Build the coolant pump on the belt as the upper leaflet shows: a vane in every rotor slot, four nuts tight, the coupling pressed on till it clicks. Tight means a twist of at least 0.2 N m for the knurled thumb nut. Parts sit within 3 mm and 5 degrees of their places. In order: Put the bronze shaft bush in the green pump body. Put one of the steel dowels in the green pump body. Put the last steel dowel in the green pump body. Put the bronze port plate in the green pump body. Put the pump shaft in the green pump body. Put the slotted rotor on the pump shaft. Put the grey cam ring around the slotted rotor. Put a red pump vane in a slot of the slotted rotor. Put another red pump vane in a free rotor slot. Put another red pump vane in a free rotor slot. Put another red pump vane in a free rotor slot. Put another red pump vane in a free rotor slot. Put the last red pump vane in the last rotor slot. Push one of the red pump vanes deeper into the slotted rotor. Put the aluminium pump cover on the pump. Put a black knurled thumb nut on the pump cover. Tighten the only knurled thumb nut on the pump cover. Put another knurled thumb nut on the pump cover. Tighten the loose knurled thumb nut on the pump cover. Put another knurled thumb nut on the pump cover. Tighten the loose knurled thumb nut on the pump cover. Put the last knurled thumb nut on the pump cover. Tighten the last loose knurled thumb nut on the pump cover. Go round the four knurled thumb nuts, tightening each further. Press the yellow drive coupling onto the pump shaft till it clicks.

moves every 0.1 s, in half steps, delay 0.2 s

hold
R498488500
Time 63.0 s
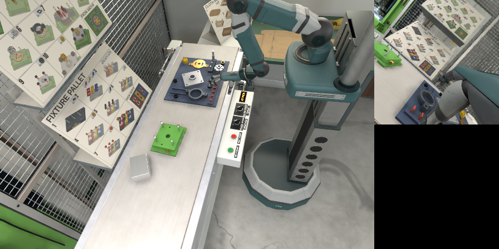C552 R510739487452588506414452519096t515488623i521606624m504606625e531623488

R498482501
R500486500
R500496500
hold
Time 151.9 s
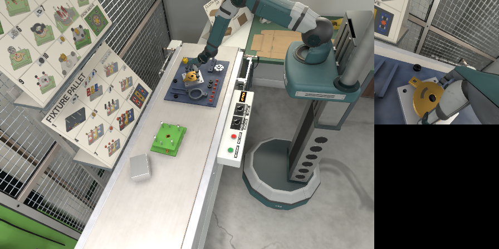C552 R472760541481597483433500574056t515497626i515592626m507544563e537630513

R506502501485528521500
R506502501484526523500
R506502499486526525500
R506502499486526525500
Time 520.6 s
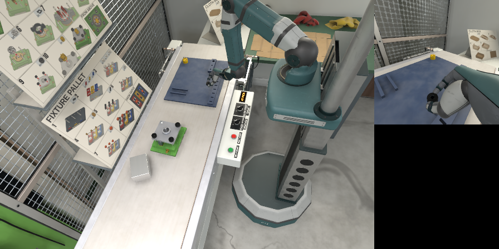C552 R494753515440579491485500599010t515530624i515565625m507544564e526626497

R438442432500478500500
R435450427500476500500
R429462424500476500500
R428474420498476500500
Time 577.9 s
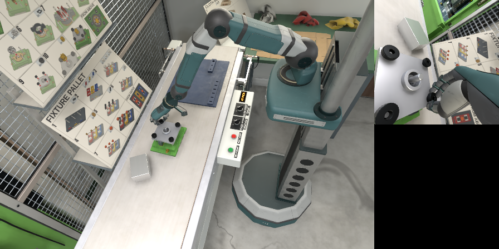C552 R433746444489596527407500464016t514531624i525561625m507563625e509619444

R497498503483524494500
R497498505481526495500t508539481
R497498505481528495500
R499498506478530497500
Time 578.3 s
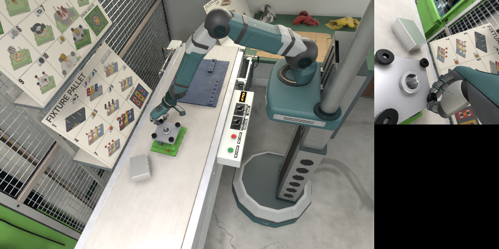C552 R432746444495598519403500475016t513531624i525561625m507563625e509619445

R499498506478530497500
R499500506480530499500
R499500506480530499500
R501500506479530501500t510539481m498481491
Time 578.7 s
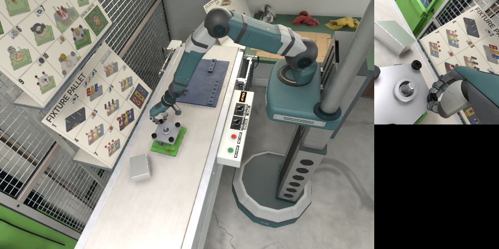C552 R432746444500600505400500495016t513531624i525560625m507563625e509619446

R501500506479530501500
R501500506479530503500
R501500506479530503500t512539481
R501500506480528506500
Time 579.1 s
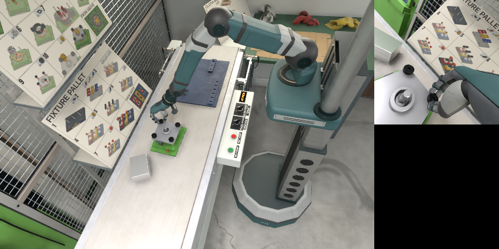C552 R432746444498600491401500516016t512531624i525560625m506563625e509619447

R501500504485522505500
R501500504t512539480i495480491
hold
hold
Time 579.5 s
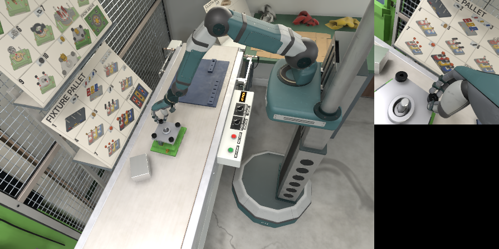C552 R432746445493598480405500531015t515531624i525560625m505563624e509619448

R500500502500500500500
hold
Rt507538481
hold
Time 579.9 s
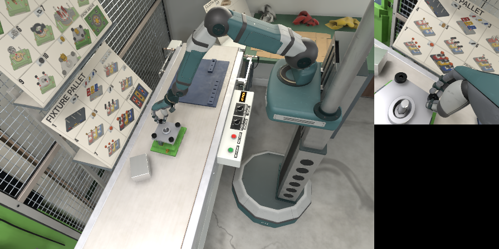C552 R432746444492598479405500532015t517531624i524561625m505563624e509619448

R500500500
hold
Rt504538481
hold
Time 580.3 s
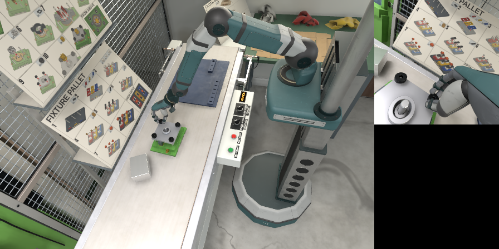C552 R432746444492598479405499532015t519531624i523560625m505562624e509619448

Rt501528489i498486495m500487495
R501500502t500508498i499496499m500496499
R501498504498502500500t500499500i500501500m500501500
R501500504t500497500i500503500m500504500
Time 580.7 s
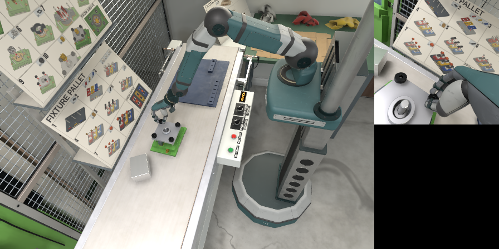C552 R432746445492598479405499532016t519531624i523561625m505562624e509619448

R501500502t500495499i500505499m500506500
Rt497492499i500508499m501510500
Rt496494500i500508500m501505501
Rt496497501i500504501
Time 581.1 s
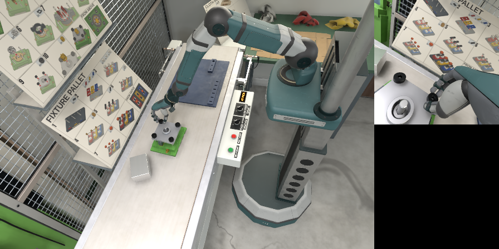C552 R432746445492597479406500533025t519526624i523565625m505567624e509619448

Rt498500501
Ri500499500
R500500500504494499500t500501500
R499500496522472495500
R497498493539448493500
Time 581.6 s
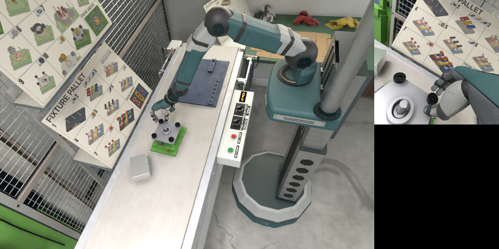C552 R432746445492597479406500533034t516522625i523570626m506571625e509619448

R498498491546436494500
R500500492549432499500
R502500490548434505500
R504500491543442508500
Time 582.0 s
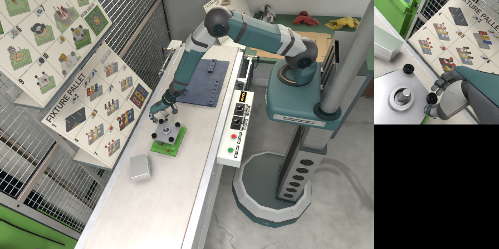C552 R432746445499600505400499496033t516522625i524570625m506571625e509619446

R503500495525466506500
R500500498509488504500
R500500500
R500500500500500500500
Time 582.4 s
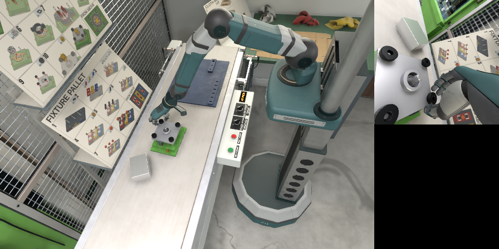C552 R432746444490596527407500464033t516522625i524570625m506571625e509619444

R500500500t499506500i500495500m501495500
hold
Rt500506500i500495500m500495500
Rt500506500i500495500m500495500
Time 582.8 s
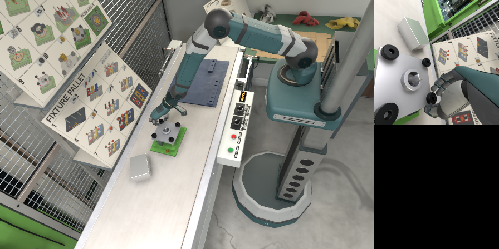C552 R432746444489596527407500463026t515526625i524567625m507567625e509619444

Rt500501500i500495500m500495500
Ri500499500m500495500
Rt501511497i499496498m500496498
Rt503527490i498489496m499490495
Rt505540481i497482493m499484491
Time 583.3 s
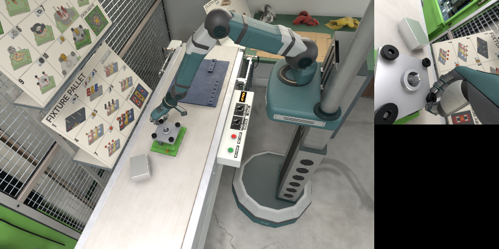C552 R432746444489596527407500464020t515528625i524563625m507563626e509619444

Rt505541480i497481493m499482491
Rt505539481
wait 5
R500500500498502500500
R498500501491512496500
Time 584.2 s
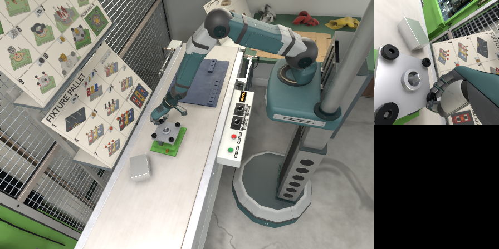C552 R432746444489596527407500464017t515531624i523563625m507562625e509619444

R497500503485520494500
R497498503481526494500
R497498503481528495500
R499498506480528497500
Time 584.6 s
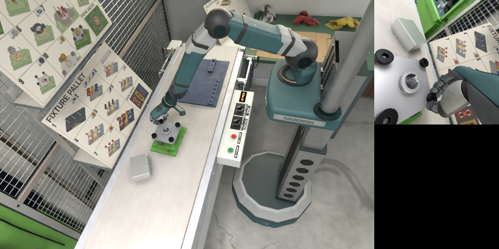C552 R432746444495598519403500475017t513531624i523562625m507563625e509619445

R499498506480530497500
R498498508478530497500t511539480m498481491
R498498508478530499500
R500500508479530501500
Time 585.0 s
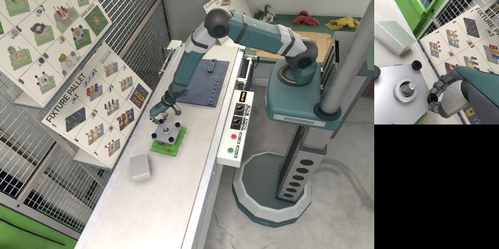C552 R432746444500600505400500495016t509531624i523561625m508563625e509619446

R500500508479530501500t515539480m498480490
R500500508479530501500
R502500509479530503500
R503500507478530505500t518539480
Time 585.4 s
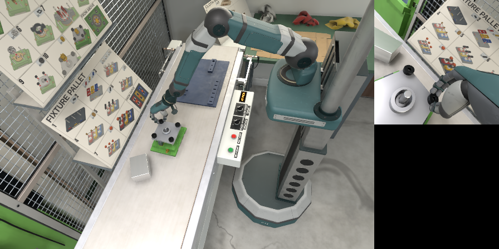C552 R432746444498600490401500516015t507532623i523561625m509564625e509619447

R503500505481526504500
R501500504489516504500
Rt520538481i497481492m496479490
hold
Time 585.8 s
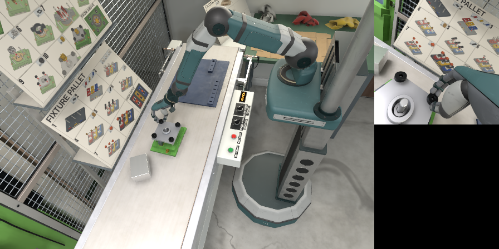C552 R432746445493598479405500532015t507533623i523562625m509563625e509619448

Rt521539480
Rt515529489i498486495m498485494
Rt502510498i499495499m500496499
Rt495500499i500501500m501502500
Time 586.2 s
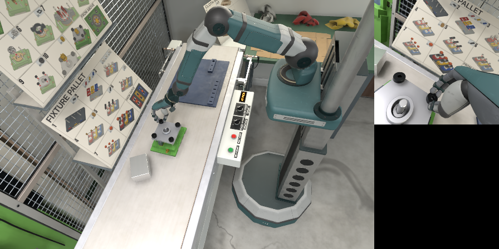C552 R433746445492597479406499533016t512531624i524563625m507562625e509619448

Rt495498499i500503500m501505500
Rt497495499i500505500m501507500
Rt502492500i500508500m500510501
Rt505494501i500505500m499505501
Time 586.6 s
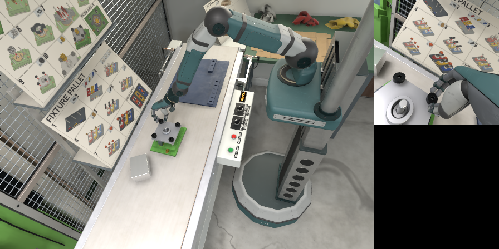C552 R432746445492597479406499533022t509528624i524565626m508565625e509619448

Rt505497501m499501501
Rt504500500m499498500
Rt502501500
R500500498504494499500
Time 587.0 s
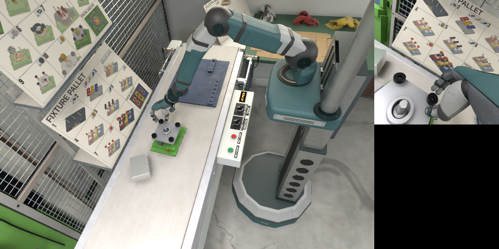C552 R432746445492597479406500533034t513522624i524571626m507571626e509619448

R499500496522472495500
R497498493539448493500
R498498491546436494500
R500500492548434499500
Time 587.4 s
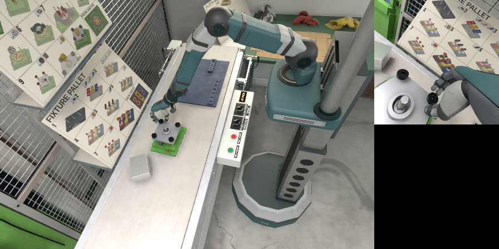C552 R432746445498600492401499514033t514523624i524571626m507570625e509619447

R502500490548434505500
R504500491543442508500
R503500495527464506500
hold
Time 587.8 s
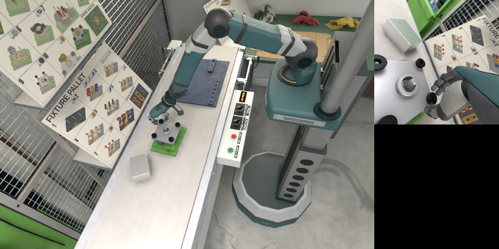C552 R432746444492597524405500469033t514523624i524571626m507570625e509619444

Rt501500500
hold
Rt501505500i500494500m500495500
Rt500505500
Rt500505500i500494500m500495500
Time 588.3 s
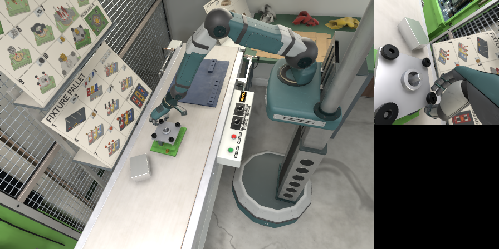C552 R432746444489596527407500463033t515523624i524571626m507570625e509619444

Rt500504500i500494500m500495500
Rt500504500i500494500m500495500
Rt500499500i500499500m500497500
Rt501516495i498492497m499493497
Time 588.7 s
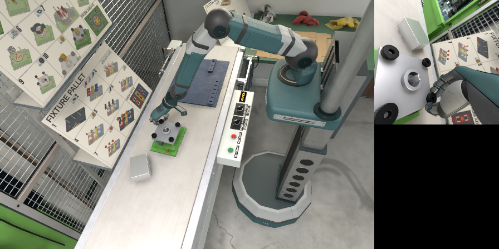C552 R432746444489596527407500463021t515528625i524564626m507564626e509619444

Rt503531488i497485494m499487493
Rt505540481i497480491m499482490
Ri497480492
Rt506539481i496480492m499482491
Rt505536484i496483494m499484493
Rt504529489i496486495m499487495
Rt505530488i497485495
R500500502498502500500t505534485i496483493m499485493
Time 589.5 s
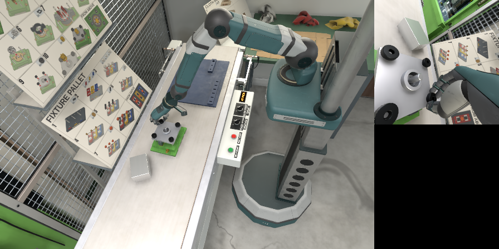C552 R432746444489596527407500463017t515530624i524561625m506562625e509619444

R499500504491512496500t504529489i497486495m499487494
R499500504485520494500t505532486i497484493m499485493
R499500506481526494500t506536484i497482493m499483492
R499500506481528495500t508539481i497480492m499481491
R498498508479530495500
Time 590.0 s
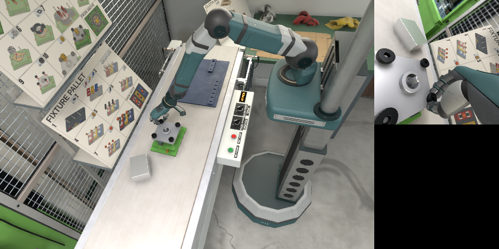C552 R432746444493597522405500470017t513530624i524561625m506562625e509619444

R498498508480530497500t511539481
R499498506480530499500
R498498508480530499500
R498498508480530499500
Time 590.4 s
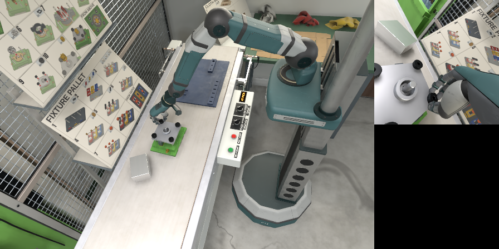C552 R432746444499600509400500490014t511531624i526560625m502561625e509619445

R498498508479530501500
R500500508479530503500
R500500508480530506500
R501500506480528506500t513537481i494480490m503483491
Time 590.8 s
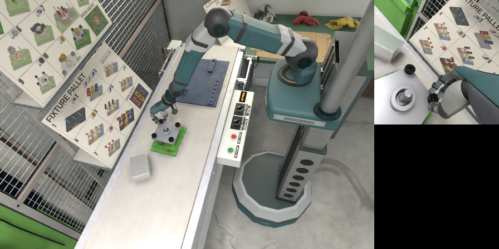C552 R432746444499600492401500514014t510531623i526559625m502561625e509619447

R501500506483526504500
R499500504489516504500
hold
Rt515537482i495478490
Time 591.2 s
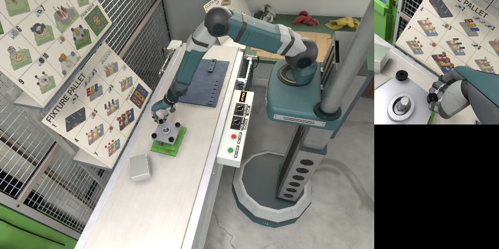C552 R432746445493598480405500532014t509532623i525561625m504561625e509619448

hold
Rt512527490i496484494m501487495
Rt503509498i499495499m500496499
Rt499499500i500501500m500501500
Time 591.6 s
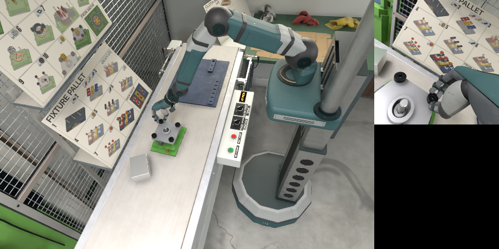C552 R432746445493598479405500533014t510532623i525561625m505561624e509619448

Rt499497500i500503500m499504500
Rt500495499i500505499m500506500
Rt503492500i500509499m501511500
Rt505493501i499507500m502507501
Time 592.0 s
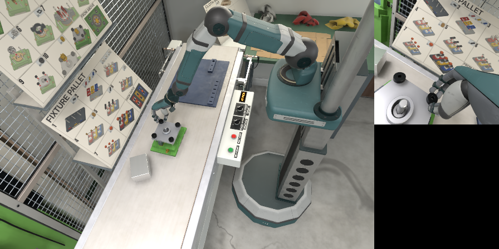C552 R432746445492597479406500533020t509528624i525564626m504563625e509619448

R502500500t505497501i499503500m502503500
hold
Rm500499500
R500496500
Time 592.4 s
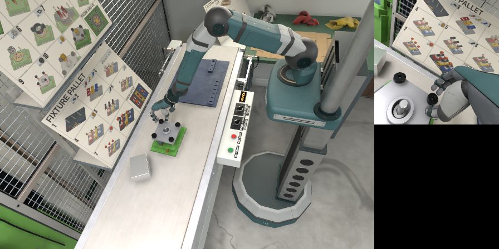C552 R432746445492597479406500533035t513522624i524571625m506571625e509619448

R500482500
R502468499
R509456496505494497500
R516452493511484496500
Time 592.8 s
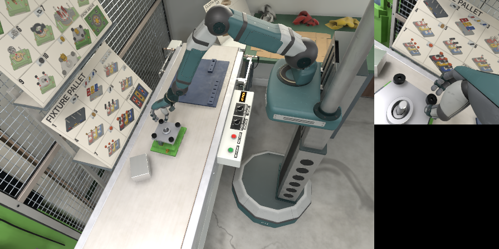C552 R432742445492597479406500533033t515523624i524570625m506570625e510616448

R521466489517476496500
R526484486520470494500
R530494486522468495500
R530498484521468497500
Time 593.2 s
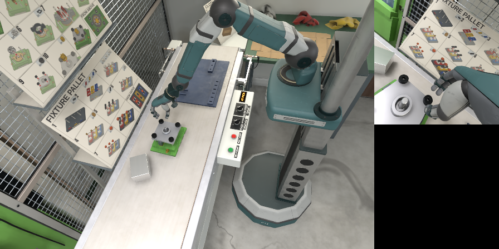C552 R437736443498599489402500518033t515523624i524570625m506570625e514609446

R530500484521468499500
R532500485520468501500
R532500485520468501500
R532500485522468501500
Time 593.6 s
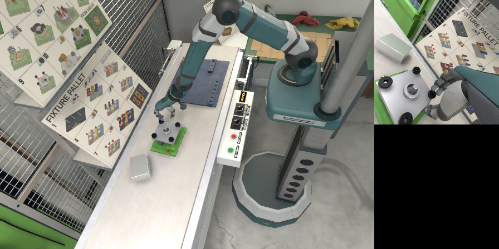C552 R443735441499600504400499495033t515523624i524570625m506570625e516606444

R532502485522468503500
R534508485521468505500
R534518485521468507500
R532530487519472506500
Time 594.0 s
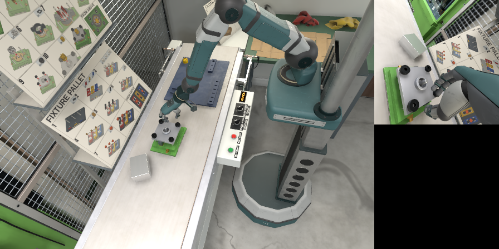C552 R450736439494598519404500471033t515523624i524570625m506570625e518604442

R521546490511482505500
R509552496
R500534498
R500512500
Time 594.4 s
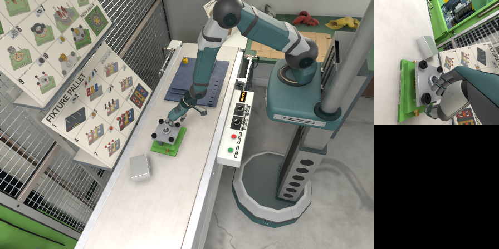C552 R454743437488596527409500458033t515523624i524570625m506570625e516607440

R500500500500500500500
hold
R500500500t500504500i500496500m500495500
hold
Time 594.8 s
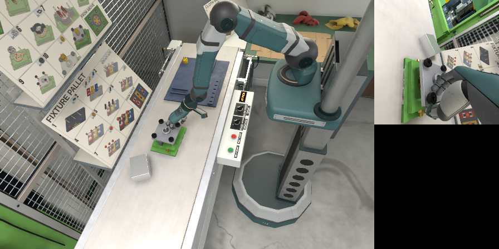C552 R454746437488596527409500458033t515523624i524570625m506570625e514611440

Rt500504500i500496500m500495500
Rt500504500i500496500m500495500
Ri500496500m500495500
Rt500504500i500496500m501500500
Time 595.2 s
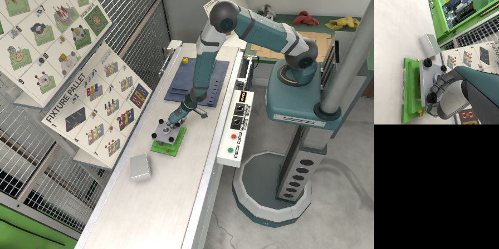C552 R454746437488596527409500458022t515528624i524565625m506564626e514611440

Rt500499500i500495500
Rt501509498i499496499m500494498
Rt502523492i498490496m499487494
Rt503529489i497487495m499484493
Rt503527490m499486494
Rt503527490i498487496
Rm499486494
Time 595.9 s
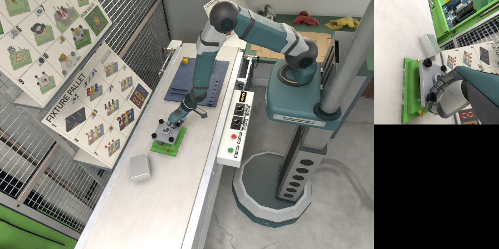C552 R454746437488596527409500459017t515530624i524562625m506562625e514611440

hold
Ri497487495
hold
R500500500498502500500
R500500502491512496500
R497498503485520492500
R497498503481526494500
R499498506481528495500t504531487i498485495m499484493
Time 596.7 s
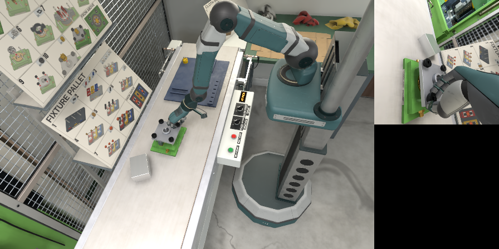C552 R454746437491597523407500463017t515530624i523562625m506562625e514611441

R499498506481530495500t506535484i498484494m499483492
R499498506481530495500t508538482i497482493m499481491
R499498506480530497500
R498498508480530499500
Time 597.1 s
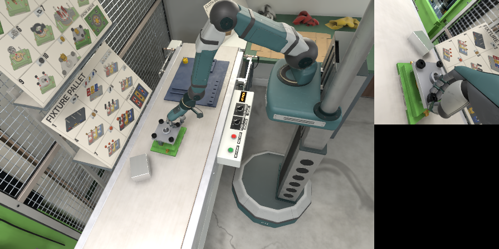C552 R454746437498599510402500482016t511531624i525561625m505562625e514610442

R498498508480530499500
R498498508479532501500
R500498508479530501500t513536482
R500498508479530503500
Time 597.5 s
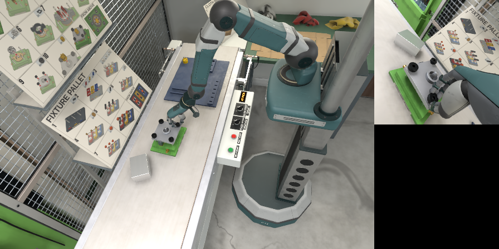C552 R454746437500600496400500503014t508532623i525561625m503561625e514611443

R500500508479530503500
R500500508481526504500t516535483i496481492m502481491
R501500504489516504500
Rt517534483i495479491m502485493
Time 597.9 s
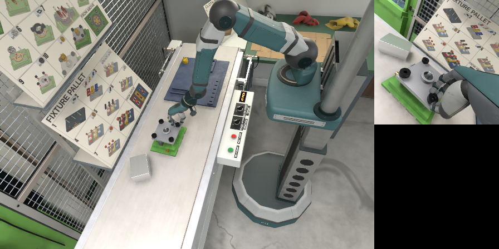C552 R454746438496598483402500522013t507533623i525561625m503561625e513611444

hold
hold
R500500500t517534483i494478490
hold
